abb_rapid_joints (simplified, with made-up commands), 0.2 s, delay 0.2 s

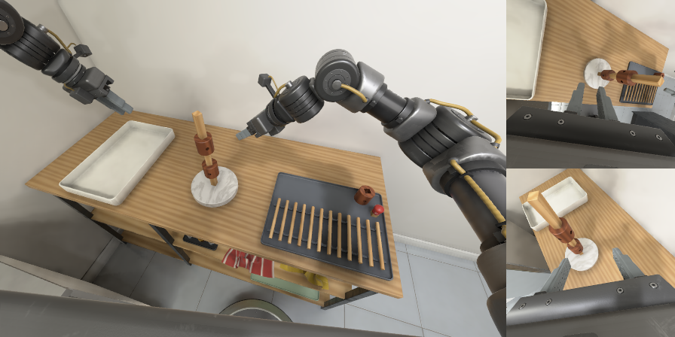R joints 80 14 -67 95 -68 -23 102, 601 59 345, 39 58 -72, 83 -55 1, 78. L joints 125 56 -123 85 -61 29 117, 595 426 393, 27 -36 -89, -19 -93 32, 24. Torso joints 856. Base. Camera 128 7 727, 64 6 -77, 9 -100 0
T_ROB_R: MoveAbsJ [80.5,13.7,-67.1,94.9,-68.0,-22.7,102.1], v10, fine, tool0;
T_ROB_R: g_MoveTo 78.4;
T_ROB_L: MoveAbsJ [124.9,56.2,-123.1,85.4,-61.5,29.5,117.1], v10, fine, tool0;
T_ROB_L: g_MoveTo 24.0;
Set_torso [856.4];
Set_base [0.0,0.0,0.0];

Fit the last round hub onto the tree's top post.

T_ROB_R: MoveAbsJ [72.5,28.9,-66.3,96.1,-61.5,-13.4,83.0], v400, fine, tool0;
T_ROB_L: MoveAbsJ [124.8,56.2,-123.1,85.4,-61.4,29.5,117.1], v10, fine, tool0;
